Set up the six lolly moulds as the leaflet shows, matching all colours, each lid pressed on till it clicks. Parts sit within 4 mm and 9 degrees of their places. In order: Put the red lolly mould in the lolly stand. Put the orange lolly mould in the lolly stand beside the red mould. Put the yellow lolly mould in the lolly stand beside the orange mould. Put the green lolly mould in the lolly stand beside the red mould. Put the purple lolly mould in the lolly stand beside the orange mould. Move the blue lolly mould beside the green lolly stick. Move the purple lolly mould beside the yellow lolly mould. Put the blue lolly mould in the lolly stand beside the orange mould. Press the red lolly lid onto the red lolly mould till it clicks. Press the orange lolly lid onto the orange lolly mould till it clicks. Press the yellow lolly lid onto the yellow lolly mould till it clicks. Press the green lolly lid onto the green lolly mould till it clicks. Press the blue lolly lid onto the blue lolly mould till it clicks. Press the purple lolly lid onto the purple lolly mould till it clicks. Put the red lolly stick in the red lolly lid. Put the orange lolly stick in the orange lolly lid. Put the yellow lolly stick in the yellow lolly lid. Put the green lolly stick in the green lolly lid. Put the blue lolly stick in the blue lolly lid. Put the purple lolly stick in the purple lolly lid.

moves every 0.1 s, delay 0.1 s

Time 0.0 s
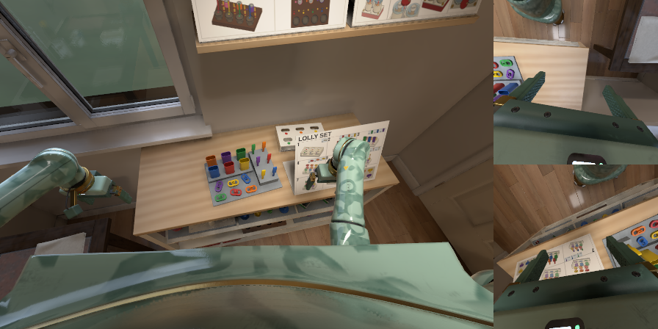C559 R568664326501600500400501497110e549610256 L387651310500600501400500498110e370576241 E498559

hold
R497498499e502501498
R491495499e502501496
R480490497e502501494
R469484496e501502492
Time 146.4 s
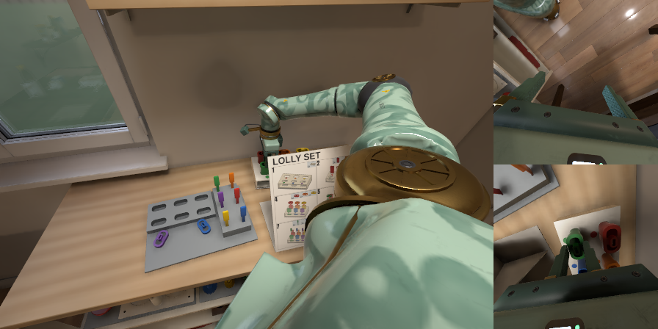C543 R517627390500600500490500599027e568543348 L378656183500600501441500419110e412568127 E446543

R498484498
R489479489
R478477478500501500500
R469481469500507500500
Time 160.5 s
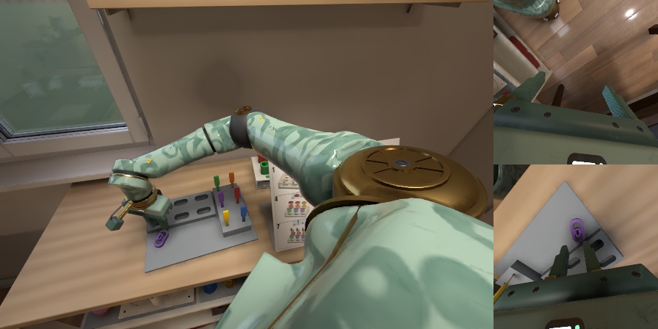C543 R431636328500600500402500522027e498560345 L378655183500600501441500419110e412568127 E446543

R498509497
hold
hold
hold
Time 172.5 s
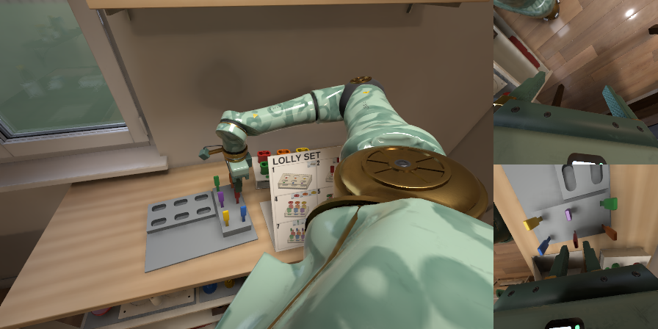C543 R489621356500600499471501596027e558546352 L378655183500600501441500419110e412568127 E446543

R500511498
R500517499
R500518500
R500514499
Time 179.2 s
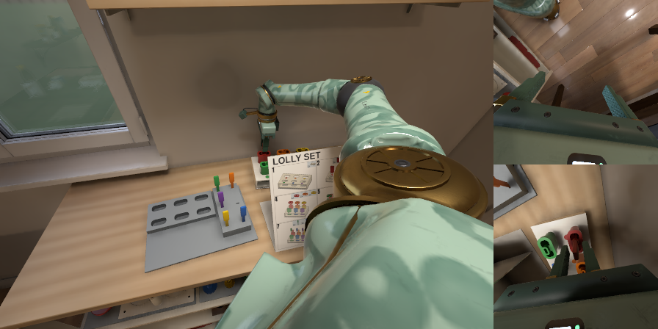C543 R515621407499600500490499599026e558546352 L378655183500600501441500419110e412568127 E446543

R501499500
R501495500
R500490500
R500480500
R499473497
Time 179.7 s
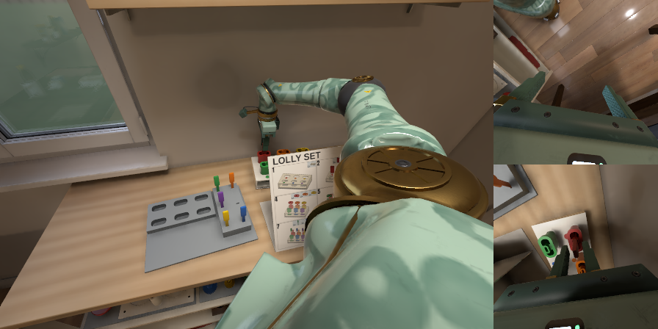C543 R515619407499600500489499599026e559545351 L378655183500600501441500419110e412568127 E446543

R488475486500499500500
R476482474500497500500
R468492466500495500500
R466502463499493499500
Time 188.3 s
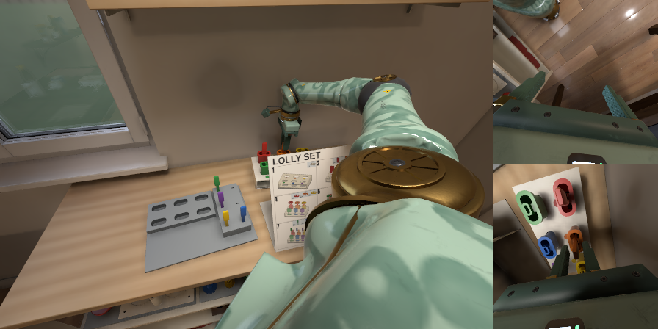C543 R536620409499600500489500599026e568543348 L378656183500600501441500419110e412568127 E446543

R498472499
R489467493
R478467487
R468475479500499500500
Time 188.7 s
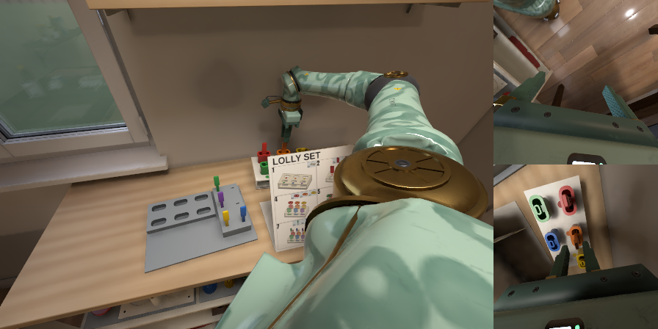C543 R534610408499600500489499599026e570541346 L378656183500600501441500419110e411568127 E446543

R463484472500498500500
R462491467500497500500
R463495464500497500500
R465498462499497500500
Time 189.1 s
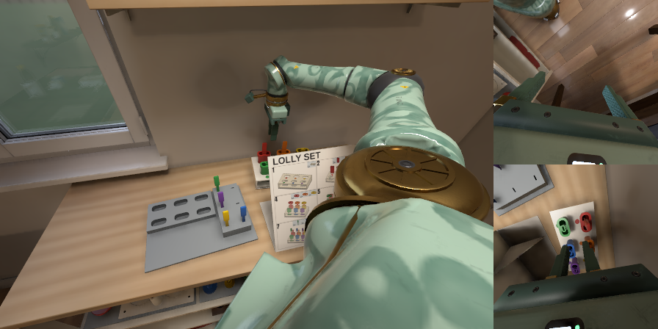C543 R519602397499600501486499599026e571540346 L378656183500600501441500419110e412568127 E446543

R466501461499497500500
R467504459499496500500
R470505458499496501500
R471506457499496501500e490500506
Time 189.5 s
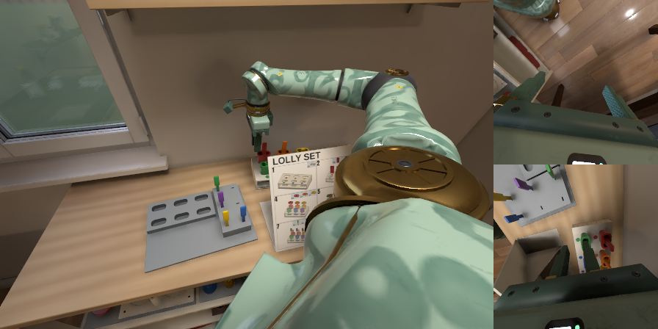C543 R504602380500600501481499598026e568541348 L378656183500600501441500419110e412568127 E446543

R473507456499496500500e486500507
R475509456499496500500e485502507
R477512455500496501500
R479513455500496501500
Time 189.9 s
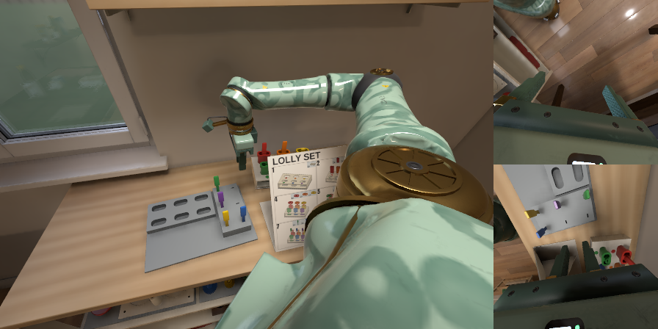C543 R492605361499600500475500597026e563541350 L378656183500600501441500419110e412568127 E446543

R482515455499497500500
R486518458499498500500
R490521462
R494520473
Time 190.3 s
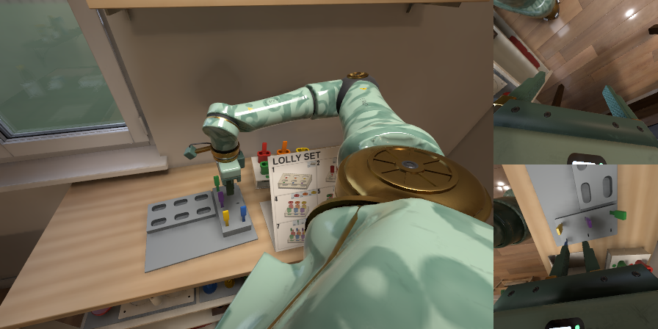C543 R484612342499600500471500596026e554545353 L378655183500600501441500419110e412568127 E446543

R498518484
R500513492
R500508497
hold
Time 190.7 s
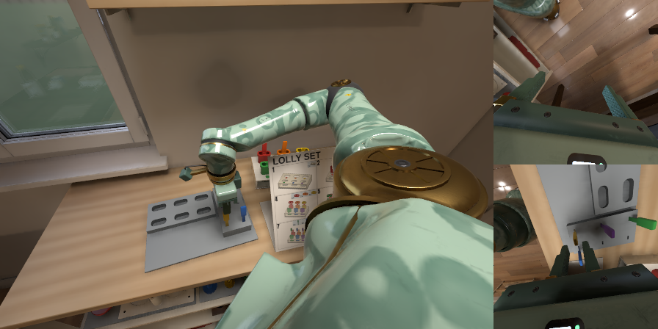C543 R482619334499600500471500596026e550548354 L378655183500600501441500419110e412568127 E446543

R500501500
hold
hold
hold
R500505500
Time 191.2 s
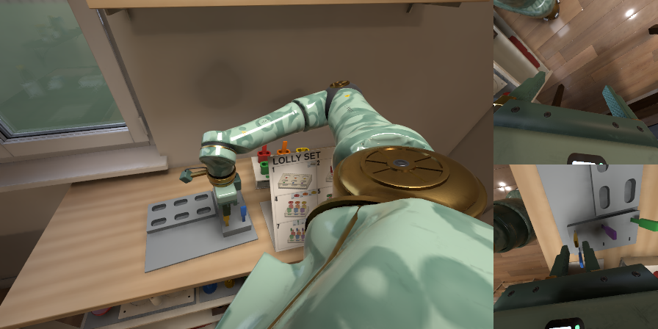C543 R482620334499600499471500596026e550549354 L378655183500600501441500419110e412568127 E446543

R499512499499500500500
R499518499
R500519500
R500515500
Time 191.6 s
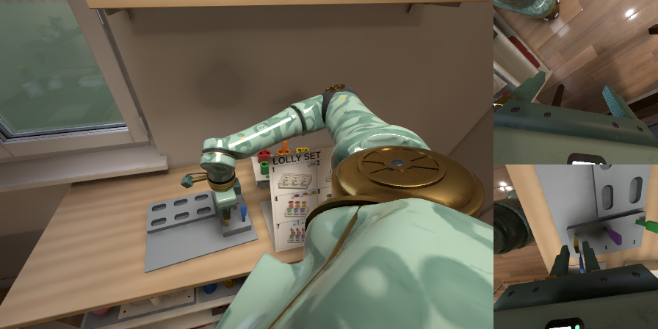C543 R481626333499600499471501596026e549551354 L378655183500600501441500419110e412568127 E446543

R501509500
R500504500
hold
hold
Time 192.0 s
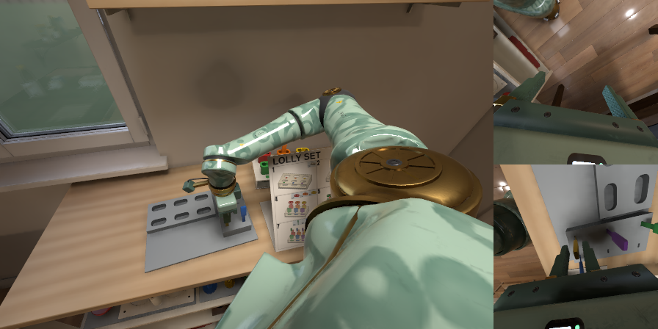C543 R481630334499600499471501596026e548553354 L378655183500600501441500419110e412568127 E446543

R501499499500500500474
hold
R500500500
hold
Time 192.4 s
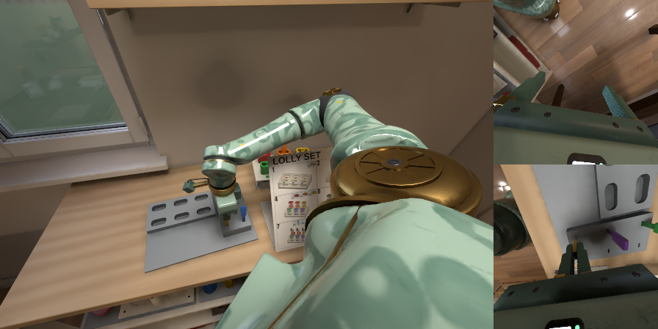C543 R482630333499600499471501596007e548553354 L378655183500600501441500419110e412568127 E446543

R500500500
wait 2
R500494500
R500486500
R501477500
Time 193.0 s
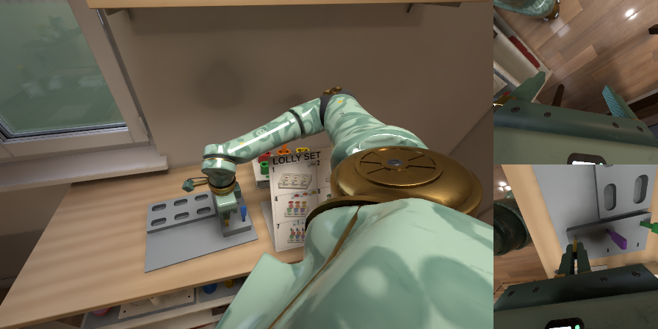C543 R481628333499600499471501596007e548552354 L378655183500600501441500419110e412568127 E446543

R501469502
R504463510
R508461520
R514465530
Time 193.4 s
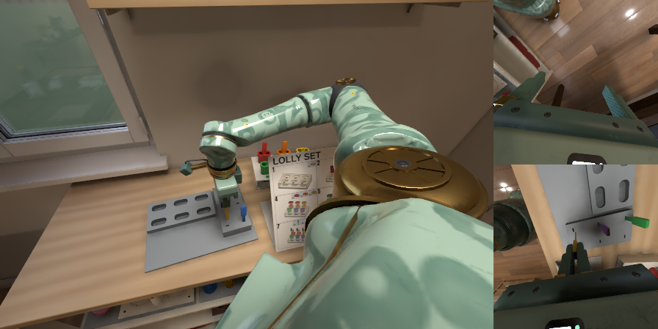C543 R483614337499600499471501596007e552547354 L378655183500600501441500419110e412568127 E446543

R519470538500501499500
R524474543500502499500
R527478543500503499500
R529481543501503500500
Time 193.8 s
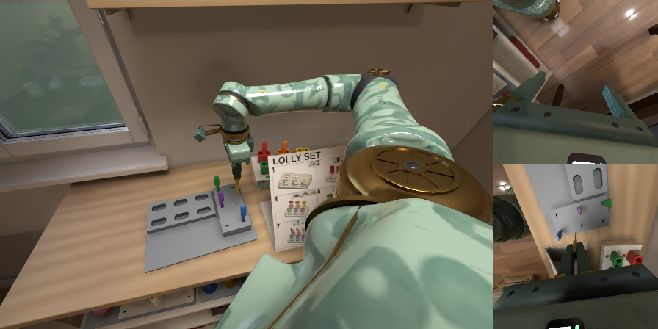C543 R491601353499600498473501596007e562542350 L378655183500600501441500419110e412568127 E446543

R531483543501503500500
R534485542501504500500
R535487541501504499500
R536488541501504499500
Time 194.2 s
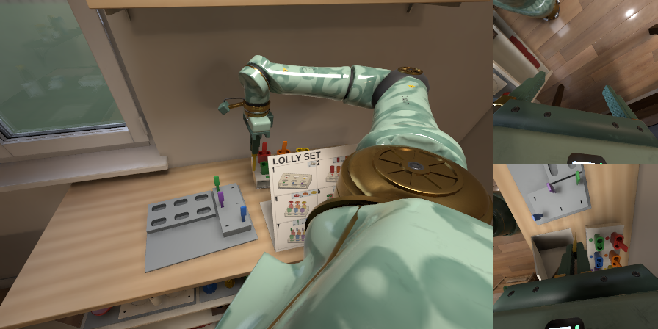C543 R505594371498600499478500597007e572539345 L378655183500600501441500419110e412568127 E446543

R537490540500504500500
R539492539501503500500
R540493537501503499500
R542495537501504499500
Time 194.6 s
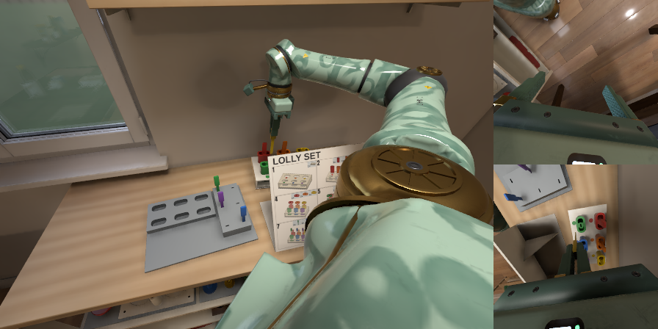C543 R522590388498600500482500598007e577538342 L378655183500600501441500419110e412568127 E446543

R543498536
R543502533501503500500
R544507531
R543513527501502499500
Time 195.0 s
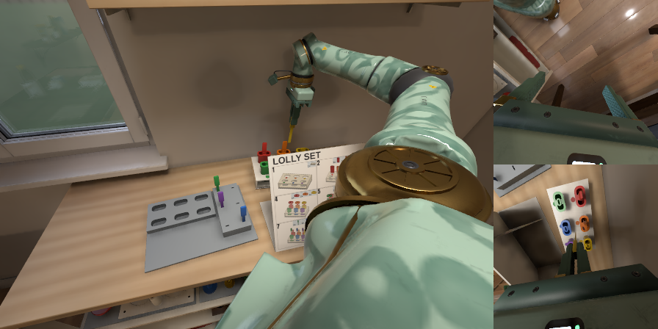C543 R540590403498600500487500599007e579538341 L378655183500600501441500419110e412568127 E446543

R540519523
R529522515
R517521508
R508516503
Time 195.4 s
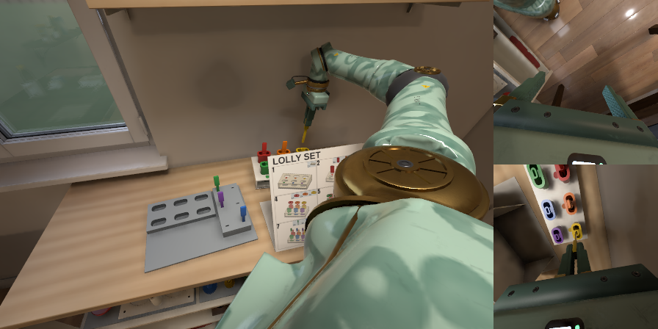C543 R555598411498600500489500599007e577538342 L378655183500600501441500419110e411568127 E446543

R503510501
hold
hold
R500500499
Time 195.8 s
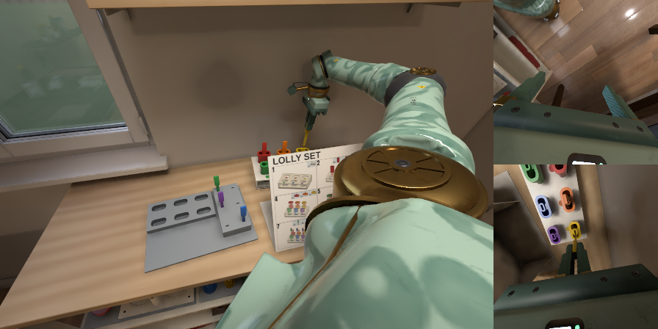C543 R556601411499600501488499599007e577539342 L378655183500600501441500419110e412568127 E446543

hold
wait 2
R500501500
R500503499
R500505499
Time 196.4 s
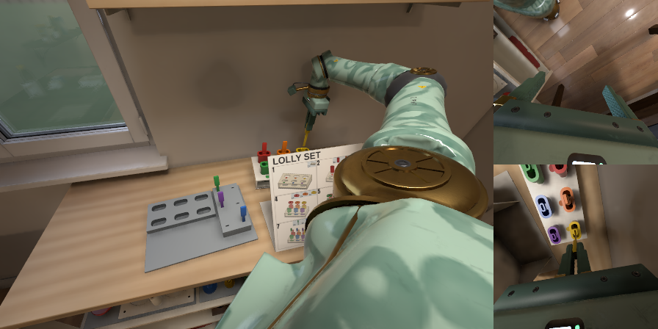C543 R556602411499600501489499599007e577539342 L378655183500600501441500419110e412568127 E446543

R500506499500501500500
R500507499
R500507499
R500505499
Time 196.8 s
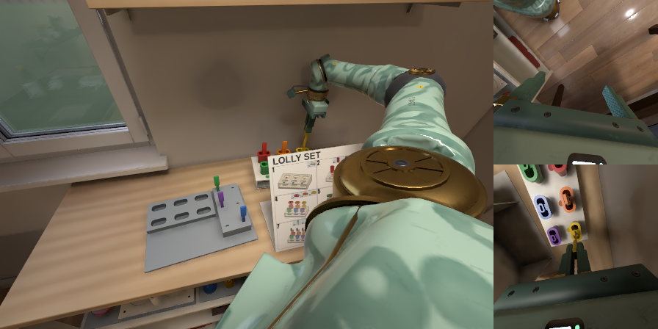C543 R556604411499600501489499599007e577539342 L378655183500600501441500419110e412568127 E446543

R500504500
hold
hold
hold
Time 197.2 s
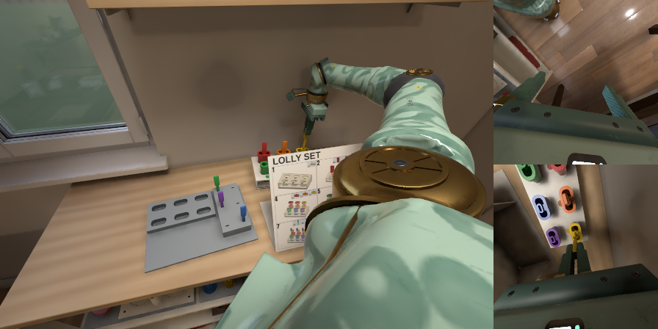C543 R556606411499600501489499599007e577539342 L378655183500600501441500419110e412568127 E446543

R500505499
R500511500
R500519500
R500526500
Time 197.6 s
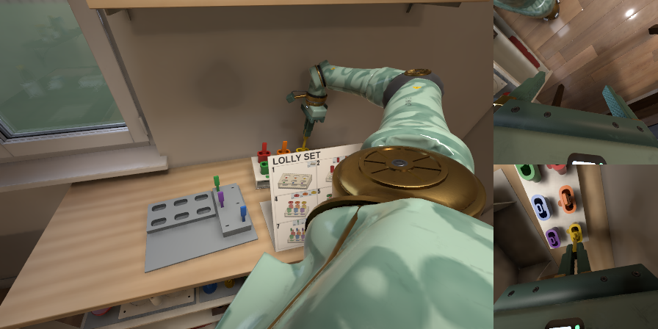C543 R556609411499600501489499599007e576540343 L378655183500600501441500419110e412568127 E446543

R500525500
R501520500
R500512500
R500507500
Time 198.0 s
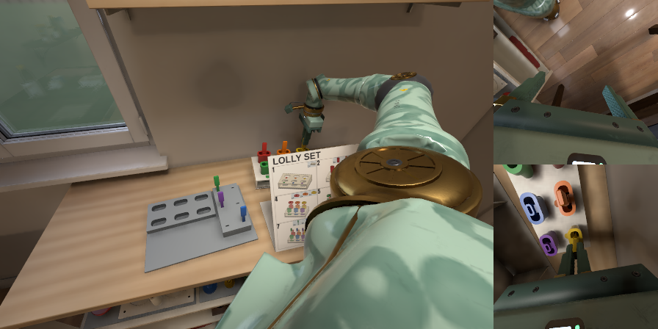C543 R556619411499600501490499599007e574541344 L378655183500600501441500419110e412568127 E446543

hold
R500501499
hold
hold
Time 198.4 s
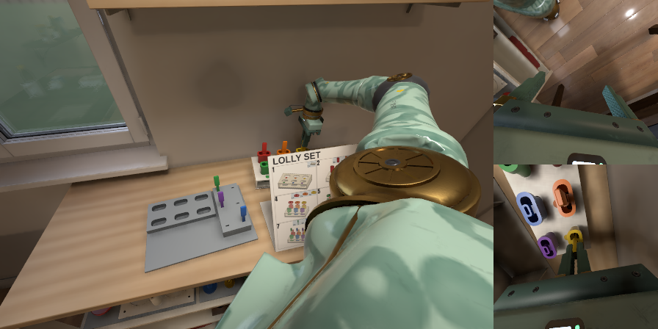C543 R556621411499600501490499599007e574542345 L378655183500600501441500419110e412568127 E446543

R500501500500499500519
hold
hold
hold
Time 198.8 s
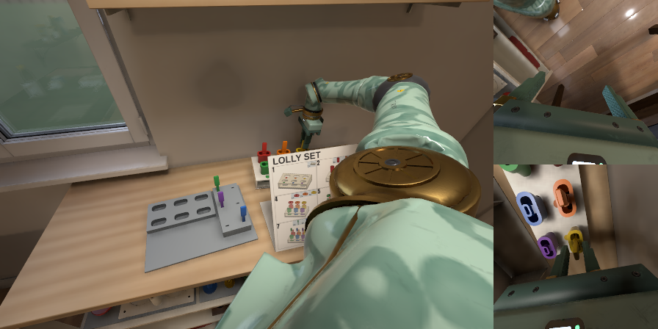C543 R556621411499600501489499599026e574542344 L378655183500600501441500419110e412568127 E446543

hold
R501495500
R501489500
R500480500
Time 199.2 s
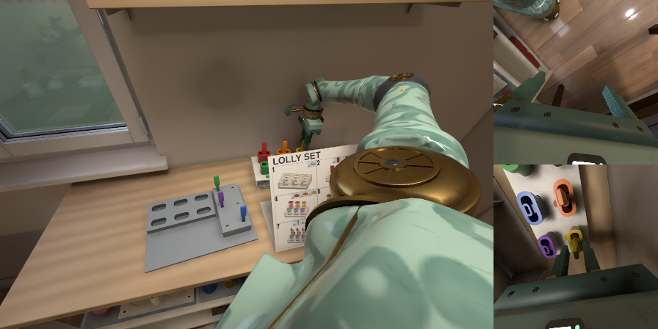C543 R556620411499600501489499599026e574542344 L378655183500600501441500419110e412568127 E446543

R497474498
R484475492
R470481485
R458488479
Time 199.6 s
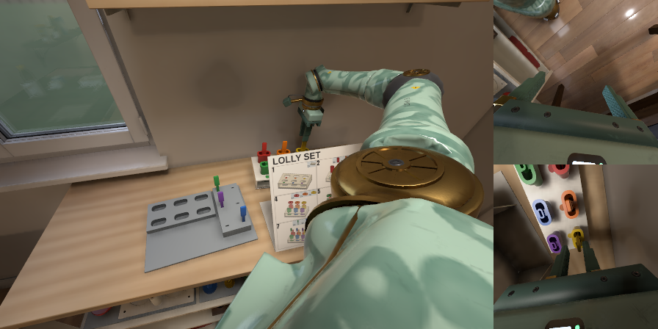C543 R551610409499600501489499599026e577539342 L378655183500600501441500419110e411568127 E446543

R454494476499498499500
R451498475499496500500
R450499475500496500500
R451500475500496500500
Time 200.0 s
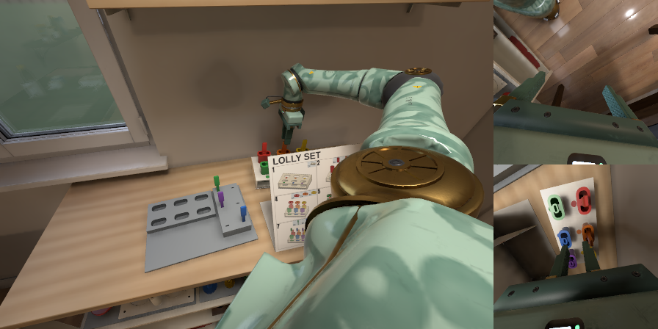C543 R531607399499600501485499599026e576539343 L378655183500600501441500419110e412568127 E446543

R451502476499496501500
R451503476499495501500
R451504476499495500500
R452504475499496500500e474505513
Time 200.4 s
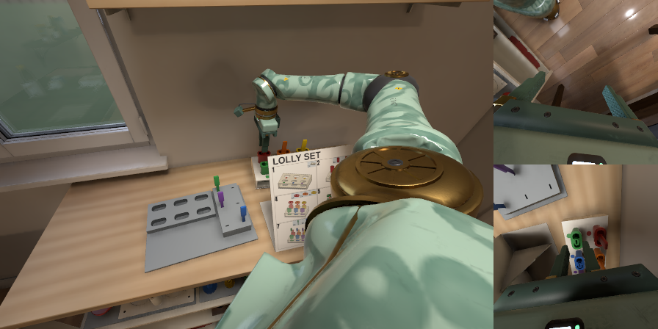C543 R510608388499600500479500598026e570542347 L378655183500600501441500419110e412568127 E446543

R452505476500496500500e471505512
R452506476500496501500
R453510476499496501500
R455512478500497500500
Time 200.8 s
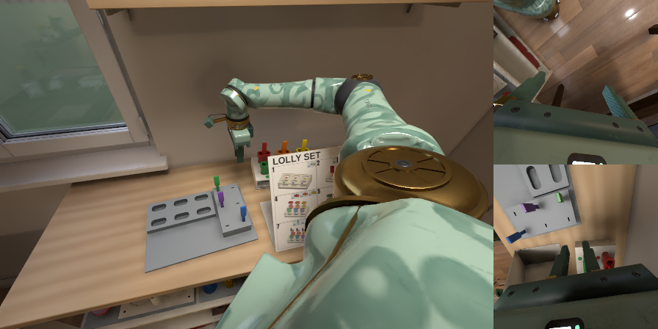C543 R489612378499600499473500596026e557545352 L378655183500600501441500419110e412568127 E446543

R458513479500498500500
R469514484
R480514489
R490512495
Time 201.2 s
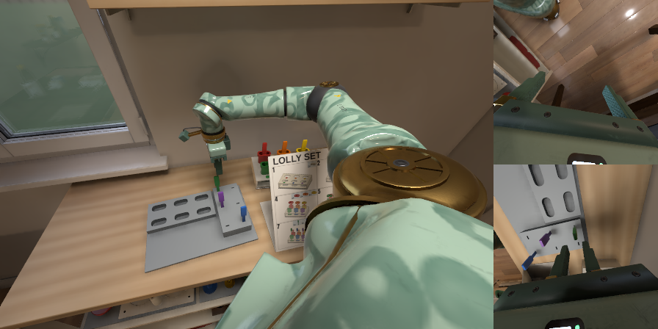C543 R473618370500600499471501596026e543549355 L378655183500600501441500419110e412568127 E446543

R496508498
hold
hold
R501500500
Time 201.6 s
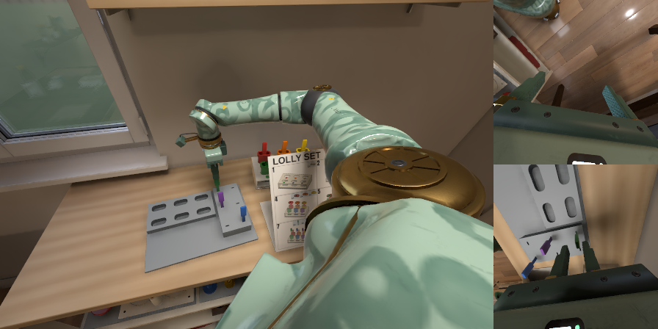C543 R470621369499600499471501596026e540551355 L378655183500600501441500419110e412568127 E446543

hold
hold
hold
R501505501
R502512502501499500500
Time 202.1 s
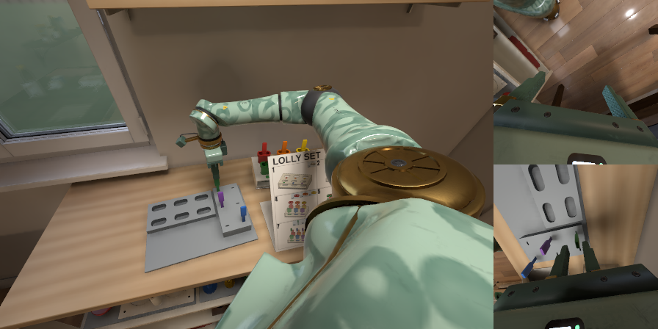C543 R471621369499600499471501596026e540551355 L378655183500600501441500419110e412568127 E446543

R501518501
R500520500
R500515500
R500510499
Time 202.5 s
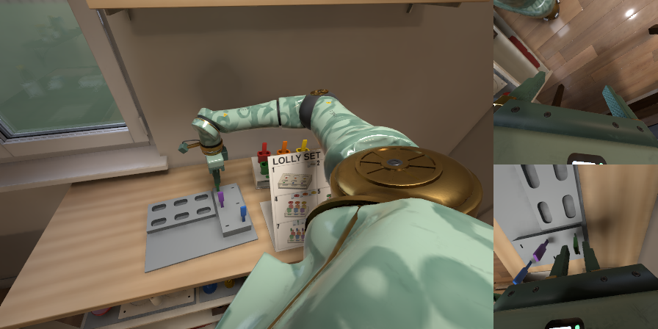C543 R471628370499600500470500595026e539554355 L378655183500600501441500419110e412568127 E446543

hold
R501501500
hold
R501500500500500501474
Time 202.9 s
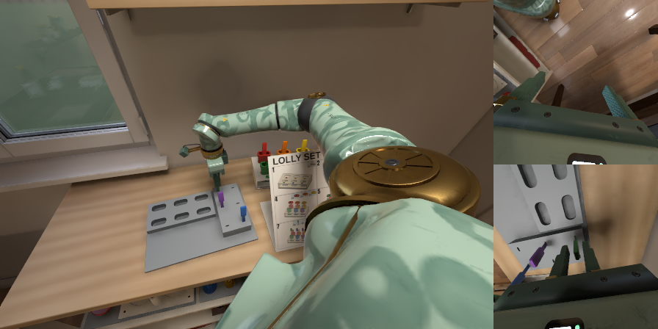C543 R471630370499600500470500595026e539555354 L378655183500600501441500419110e412568127 E446543

hold
hold
hold
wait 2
R500493500
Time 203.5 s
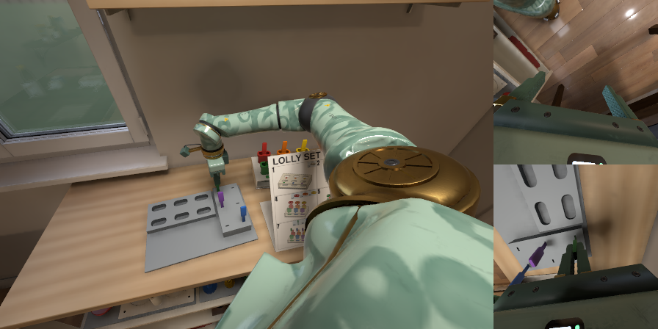C543 R471630370499600500470500595007e539555354 L378655183500600501441500419110e412568127 E446543

R500486500
R500477500
R502469501
R510464504500501499500
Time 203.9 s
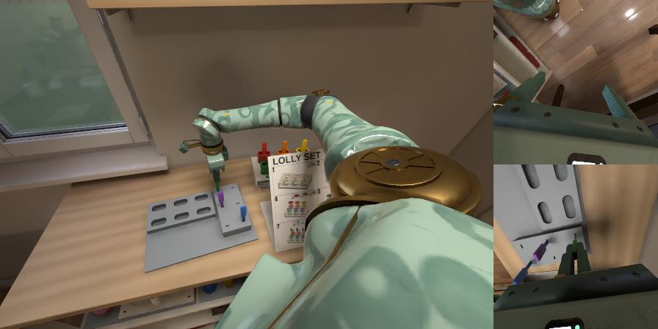C543 R471625370498600500470500595007e540553355 L378655183500600501441500419110e412568127 E446543

R520465508500502499500
R531469513500503500500
R539474517499505500500
R543477519500507500500
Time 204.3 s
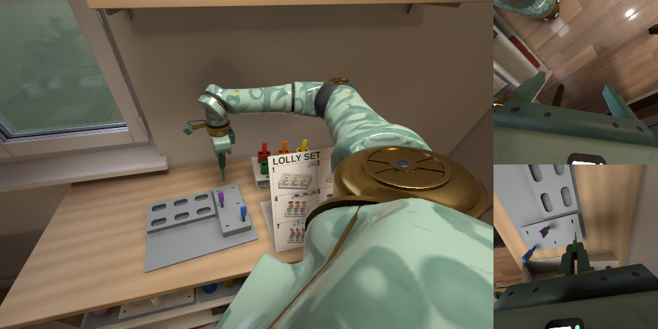C543 R479610373499600500472499596007e549547354 L378655183500600501441500419110e412568127 E446543

R544480519500507499500
R544483519500507499500
R545486520500507499500
R544490519500506499500
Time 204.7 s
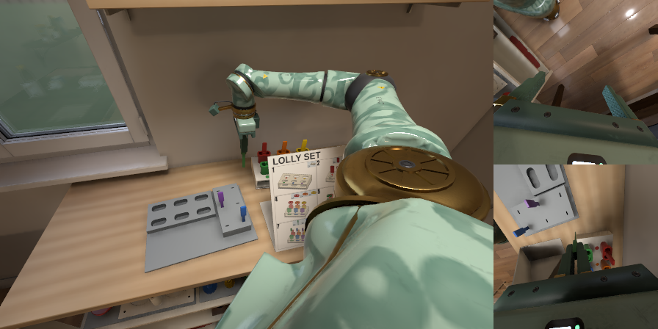C543 R498602381499600501482499598007e563542350 L378655183500600501441500419110e412568127 E446543

R541495518500504500500
R531501513500502500500
R521505509
R511506505
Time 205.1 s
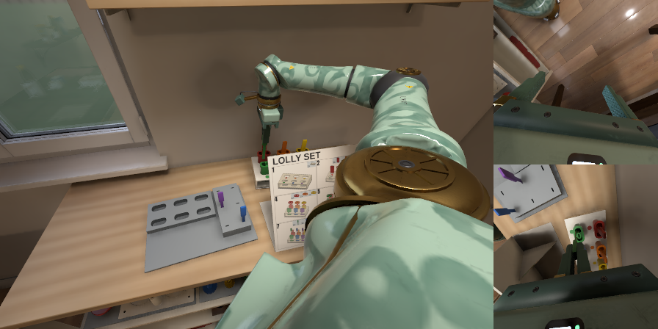C543 R515599389499600500488499599007e573540345 L378655183500600501441500419110e411568127 E446543

R505506502
R502504500
hold
hold
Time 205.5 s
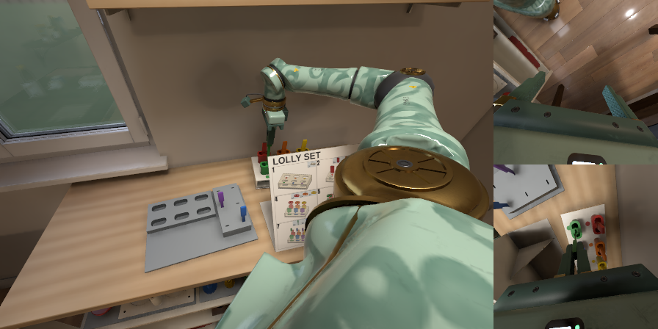C543 R518602390499600501489499599007e574540344 L378655183500600501441500419110e412568127 E446543

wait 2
R500502500
R499504501500499500500
R499506501
R500506500500499500500
